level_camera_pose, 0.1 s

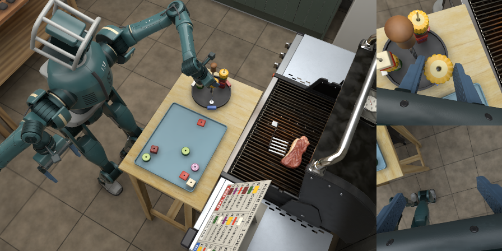R -446 1168 484, 24 96 -17, -56 -1 -83, 110. L 111 1266 938, 50 82 28, 50 0 -87, 44. Base. Camera 1453, 0 87 49, 100 0 0
R388792371524596483444499417110 L528817484550582528550500413044 B500500500

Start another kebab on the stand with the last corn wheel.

L528820484550582528550500413039
